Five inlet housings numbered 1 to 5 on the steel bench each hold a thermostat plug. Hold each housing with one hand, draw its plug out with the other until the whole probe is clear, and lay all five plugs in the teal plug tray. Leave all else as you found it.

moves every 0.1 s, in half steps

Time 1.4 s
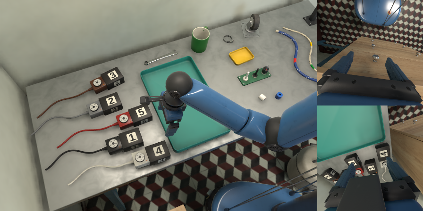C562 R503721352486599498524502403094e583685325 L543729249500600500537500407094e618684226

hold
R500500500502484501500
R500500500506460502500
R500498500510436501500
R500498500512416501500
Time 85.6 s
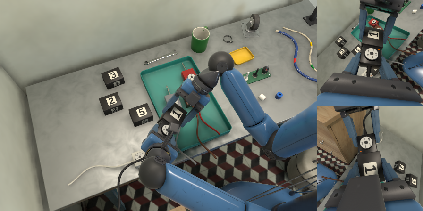C562 R509706348440567456421462549065e592708326 L501704334510569572579538452055e566661256

L496496491
L491494481
L486492469
L479488457
L472484445
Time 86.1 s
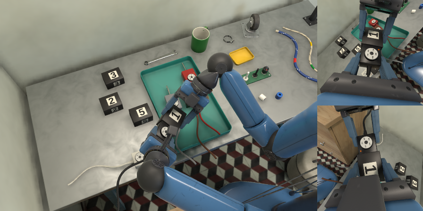C562 R508706346440566454421462548065e592708325 L500704331511569572579538452055e565661254

L466482435
L461478423
R508500517 L458476418
R507496512 L466480435498500501500
L484490467
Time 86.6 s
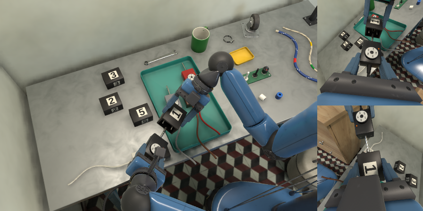C562 R509706348440567456421462549065e592708326 L491700315510569571579538451055e561658247

L494494486
hold
hold
hold
hold
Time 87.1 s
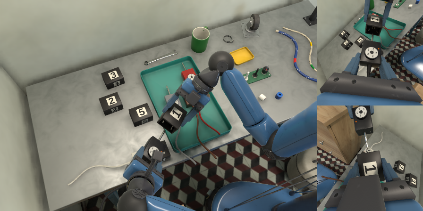C562 R509706349440567456421462549065e592708326 L490699313510570571578538451054e560657246

R494504498499502498500
R486510498498506493500
R473518499497514489500
R461528498495520486500 L502500501
R453534498494522484500 L504510501498498501500
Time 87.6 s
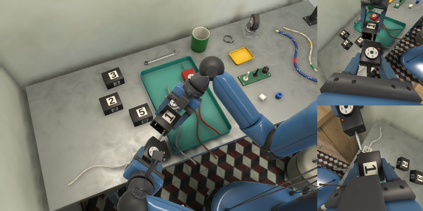C562 R501712348442571460424471559065e590708326 L490700313510570571579538451054e560658246

R449536498495526482500 L510524503493498504500
R447536498495528480500 L519550505483498508500
R447538498495528482500 L526570509476496512500
R449538498494528484500 L531580508474496512500
R449538498495530482500 L531576508476496512500
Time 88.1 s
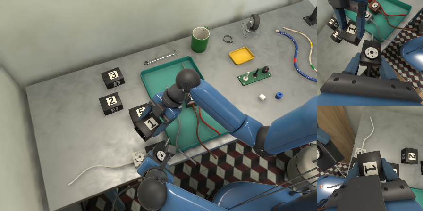C562 R486723347447579471439488578065e583707328 L496717315501582557577535447054e568668249

R447536498494530484500 L521556506481496509500
R447536498496530484500 L514534504488498505500
R449542498498530485500 L506514502495500503500
R451546499497528487500
R461552500496522491500
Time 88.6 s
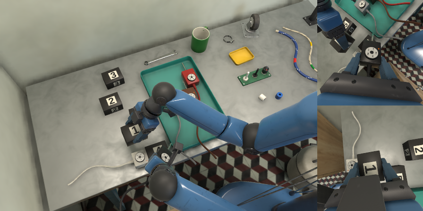C562 R472736347452586481461499592065e573705330 L499724316497587550576534445054e572673251

R473556499498518493500
R487558501
R498558501
R504546501
R504530499500500500512
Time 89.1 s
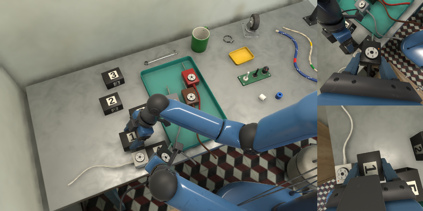C562 R469751347453587483467500594065e572704329 L499724316497587550576534445054e572673251

R502514499
hold
hold
R500500500
hold
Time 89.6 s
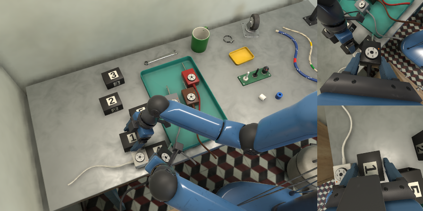C562 R469752347453587483467500594077e572704329 L499724316497587550576534445054e572672251

R502498501
R504488501
R508472502500500500490
R515450504502498501500
R522434504503494503500
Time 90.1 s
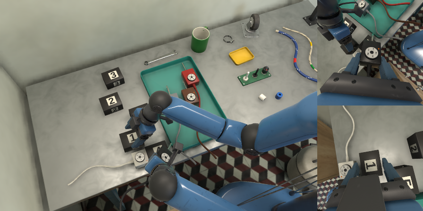C562 R472744348453587484465499594067e573705329 L499724316498587550576534445054e572672251

R531430500507486504500
R540434496513476506500
R541442493517470507500
R540450490517470507500
R540454490517468507500
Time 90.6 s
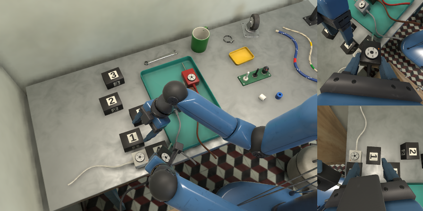C562 R482727346452586484445484582067e579706327 L499724316497587550576534445054e572672251

R539456492516468509500
R539456492516470509500
R539454492519470507500 L500498500
R540454490519470507500 L496494507502498501500
R539456492517470507500 L491486516506496500500
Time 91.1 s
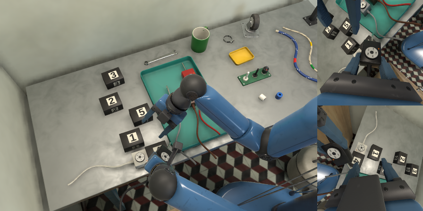C562 R493715344450585484426467558067e584707326 L498723317497586551577535446054e572672252

R537460493517472507500 L485474531511494499500
R531464494515476506500 L480464544515492500500
R522474496510482503500 L476458551519490499500
R513484497506488502500 L476460549519490499500
R505492497 L482470536513494499500
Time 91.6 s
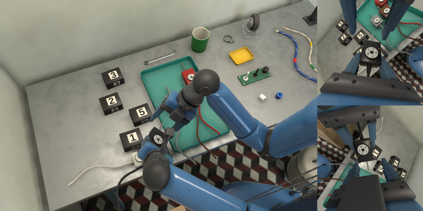C562 R500707343449584484419458540067e586708325 L493714329494578563581541458054e568663255

L488482520508496500500
L494490509
hold
hold
hold
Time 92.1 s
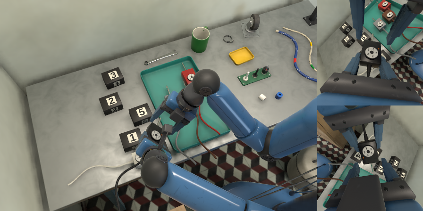C562 R499707342449585484419459540067e586708325 L491712331493576564581542460054e566661257

R496508499
R490520499
R482532497
R477538494
R481534495
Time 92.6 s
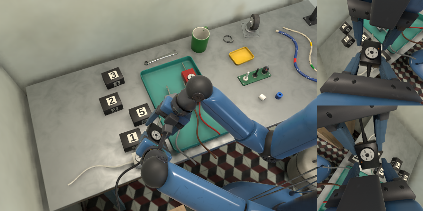C562 R495715341449585484418459541067e587708324 L491712331493576564581542460054e566661256

R488524497
R494512498
hold
hold
R502498501500500500460
R500498500500500500460
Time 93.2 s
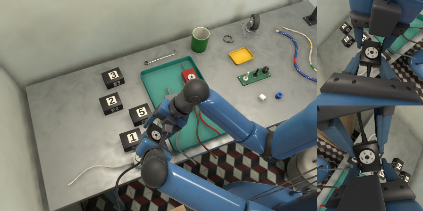C562 R494717341449585484418459541066e587708324 L491712331493576564581542460054e566661256

R500500500500500500460
R500500500500500500460
R502500501500500500490
R502498501500500500490
R500498500500500500490 L501498498500500500513
L501498498
R500500500
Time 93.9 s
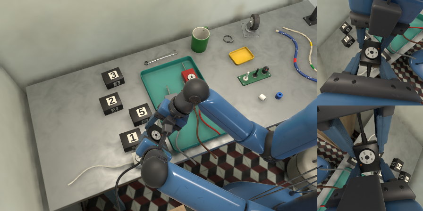C562 R494717341449585484418459540055e587708324 L491712331493576564582542460058e566661256

hold
L501498498
L502490492
R502498501 L503478482
R504502509502498499500 L505462468
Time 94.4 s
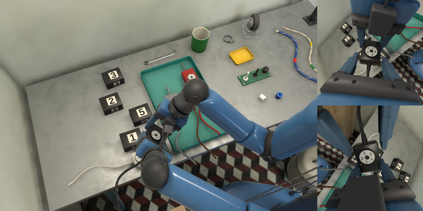C562 R494717341449585484418459540055e587708324 L492710329493576564582542460067e567663255

R508506525505494497500 L505452458
R512512549510488494500 L506458464
R516518571513482489500 L504472478
R520522588516480486500 L502488492
R521526597517478484500 L501496498
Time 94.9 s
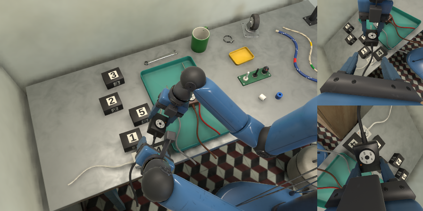C562 R497722357458590487411462525055e583707329 L492701321493576564581542460067e569668251

R523526598517476484500
R523526598517474484500
R523524598515474483500
R523524598515474483500
R523524598513474483500
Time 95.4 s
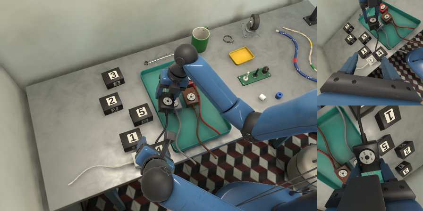C562 R504730384475597492403475497055e574703340 L492701321493576564581542460067e569668251

R523526598513474483500
R521526597511474482500
R522526595511474482500
R521530591511476482500
R519536582509478484500
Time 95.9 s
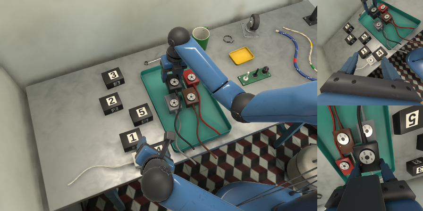C562 R510738410494600498404493471055e566696354 L492701321493576564581542460067e569668251

R513540559505484489500 L500500500
R509544536504490493500
R504550516
R499552502
R499542498
